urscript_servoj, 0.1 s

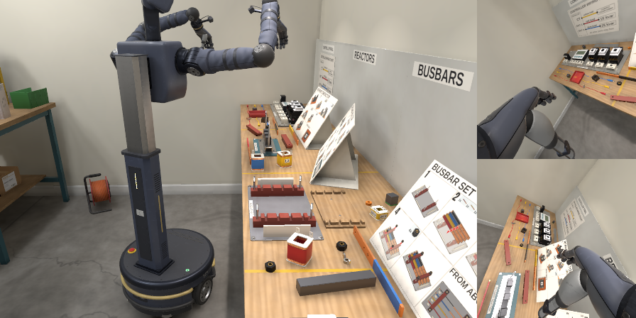R joints 49 96 -4 106 98 -97 15, 385 -476 1370, 0 0 -100, 100 0 0, 96, tips 15 -12 123, 21 106 124, 4 106 125, -13 107 122, -28 104 102. L joints 115 18 -81 98 79 -97 78, 514 -2 1337, 0 0 -100, -100 0 0, 96, tips 15 12 123, 21 -106 124, 4 -106 125, -13 -107 122, -28 -104 102. Torso joints 819. Base. Camera -1293 -1133 1464, 83 43 -36, 45 -89 -1
servoj([0.8541, 1.6673, -0.0640, 1.8463, 1.7022, -1.6846, 0.2701]) # right
rq_move(0) # right
set_thumb([0.015, -0.012, 0.123]) # right
set_index([0.021, 0.106, 0.124]) # right
set_middle([0.004, 0.106, 0.125]) # right
set_ring([-0.013, 0.107, 0.122]) # right
set_little([-0.028, 0.104, 0.102]) # right
servoj([2.0007, 0.3189, -1.4068, 1.7021, 1.3799, -1.6906, 1.3561]) # left
rq_move(0) # left
set_thumb([0.015, 0.012, 0.123]) # left
set_index([0.021, -0.106, 0.124]) # left
set_middle([0.004, -0.106, 0.125]) # left
set_ring([-0.013, -0.107, 0.122]) # left
set_little([-0.028, -0.104, 0.102]) # left
set_torso([0.819])
set_base([0.000, 0.000, 0.0000])

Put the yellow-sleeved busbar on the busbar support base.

servoj([0.9006, 1.6792, -0.1104, 1.8520, 1.7123, -1.6787, 0.2695]) # right
servoj([2.0044, 0.3207, -1.4042, 1.7116, 1.3822, -1.6948, 1.3634]) # left
set_base([0.020, 0.000, 0.0001])
